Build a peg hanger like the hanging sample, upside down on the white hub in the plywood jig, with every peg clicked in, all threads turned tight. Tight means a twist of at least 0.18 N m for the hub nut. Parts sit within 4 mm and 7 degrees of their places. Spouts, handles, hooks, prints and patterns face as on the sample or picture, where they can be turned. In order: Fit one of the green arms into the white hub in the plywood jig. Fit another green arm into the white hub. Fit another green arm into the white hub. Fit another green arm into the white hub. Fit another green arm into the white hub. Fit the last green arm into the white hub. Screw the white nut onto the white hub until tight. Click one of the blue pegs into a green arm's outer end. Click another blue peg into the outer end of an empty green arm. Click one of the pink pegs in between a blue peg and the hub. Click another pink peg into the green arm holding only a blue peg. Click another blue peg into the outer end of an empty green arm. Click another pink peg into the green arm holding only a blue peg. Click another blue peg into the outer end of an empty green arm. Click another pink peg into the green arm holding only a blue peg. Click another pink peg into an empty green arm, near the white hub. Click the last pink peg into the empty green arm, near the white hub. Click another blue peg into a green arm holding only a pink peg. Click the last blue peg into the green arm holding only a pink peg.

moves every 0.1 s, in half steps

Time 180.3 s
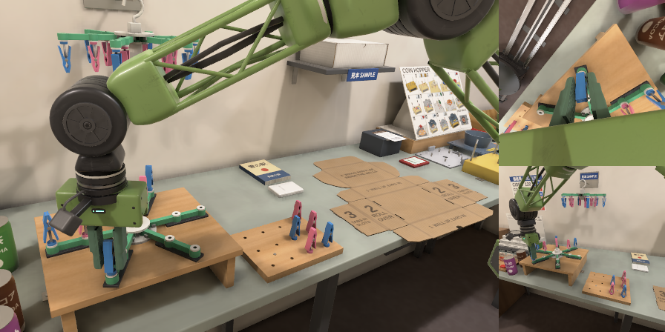C523 R451593359500600500400500497022e556485377

hold
hold
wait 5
R500488500
R500472500
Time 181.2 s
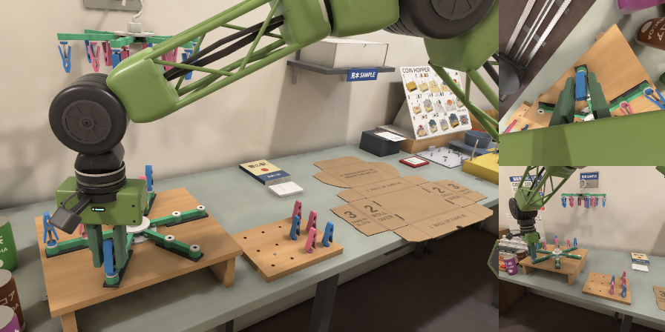C523 R451592359500600500400500497022e557485377

R500450500
R501438503
R510436508500504500500
R524446516500510500500
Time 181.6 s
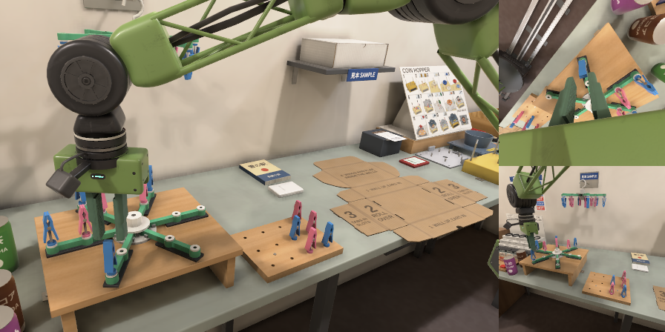C523 R453579360500600500400500499022e560481378

R550468531500518500500
R579490546500526500500
R599504559500534500500
R611514563501538498503
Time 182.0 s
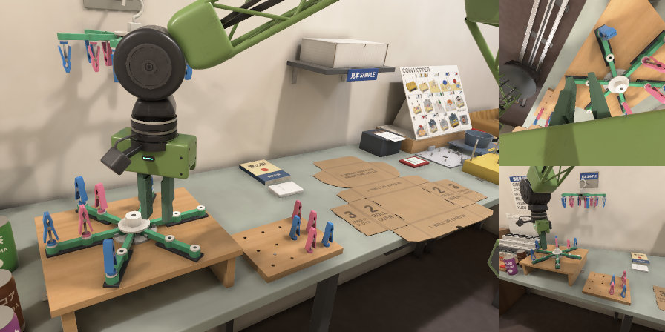C523 R470578370499600500402499520022e572467384

R614522565501538498500
R616526565500538500500
R616526565500538500500
R613524566499538497500
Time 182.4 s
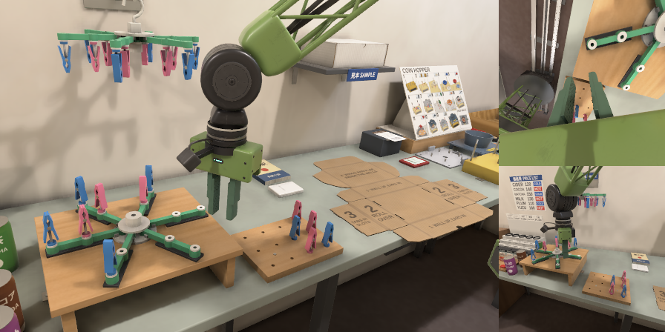C523 R495583384499600500412499547025e587453391

R612524566499538497500
R613526566501538498500
R613526566501538498500
R612528566501538498500
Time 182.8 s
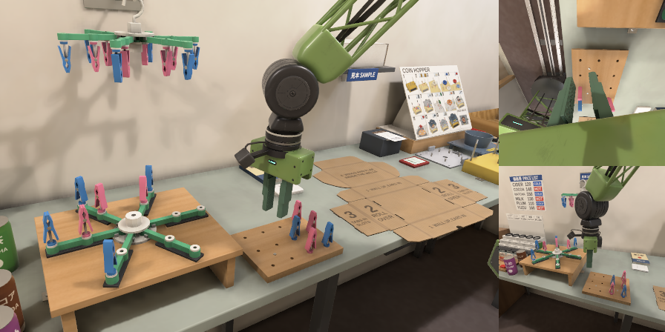C523 R520589398499600500429500570025e600445399

R607532562501536498500
R598536556501532498500
R576544543501524498500
R547546527501516498500
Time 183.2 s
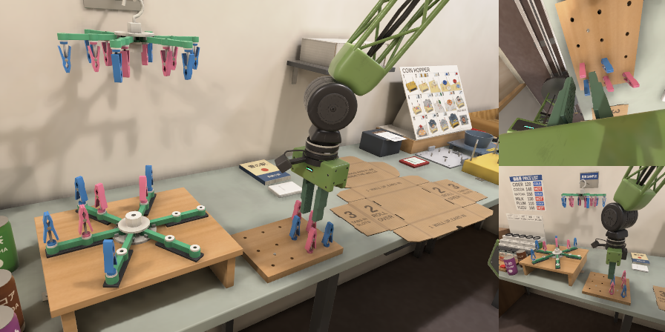C523 R539597409500600500446500584025e607441405

R521542513
R507530505500502500500
R500516500
R500506500
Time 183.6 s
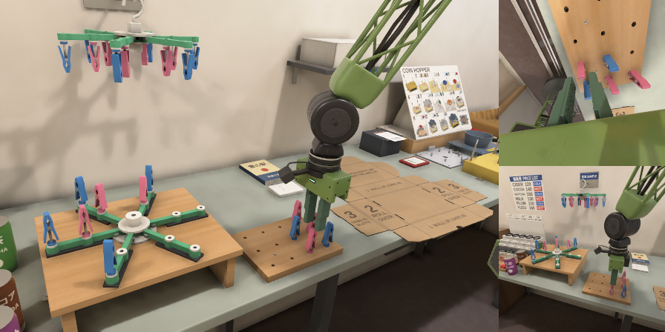C523 R540603410500600500447500585025e603443406

hold
hold
R500512500
R500528500
R500546500
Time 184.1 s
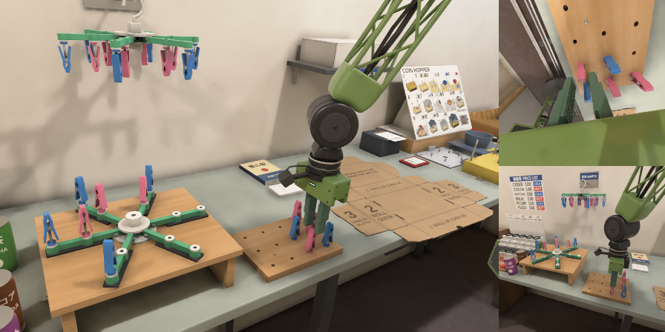C523 R540606410500600500447500585025e601444406

R500556500
R498552499
R498536499
R501516498
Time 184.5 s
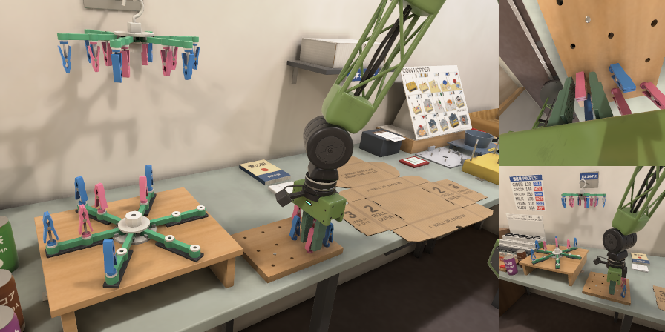C523 R540616410500600500447500585025e592450407

hold
R502500501
R500500500500500500475
R500500500
